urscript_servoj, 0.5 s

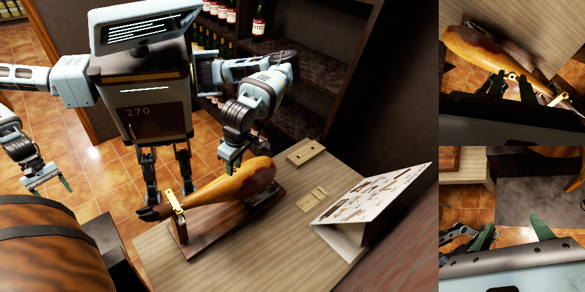R joints 18 108 -37 135 -106 22 8, 338 -368 176, 42 32 -85, 61 -79 1, 75. L joints 135 47 -112 101 -69 88 90, 466 263 357, -1 0 -100, 65 -76 -1, 32. Torso joints 488. Base. Camera 944 121 942, -70 14 -70, 19 98 1
servoj([0.3130, 1.8871, -0.6455, 2.3478, -1.8521, 0.3863, 0.1391]) # right
rq_move(81) # right
servoj([2.3638, 0.8210, -1.9584, 1.7602, -1.2113, 1.5359, 1.5655]) # left
rq_move(181) # left
set_torso([0.488])
set_base([0.000, 0.000, 0.0000])

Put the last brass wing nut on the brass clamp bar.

servoj([0.3156, 1.8927, -0.6468, 2.3496, -1.8483, 0.3813, 0.1379]) # right
servoj([2.4426, 0.6006, -1.9434, 1.6612, -1.0763, 1.5502, 2.0406]) # left
rq_move(255) # left
set_base([0.000, 0.000, -0.0001])
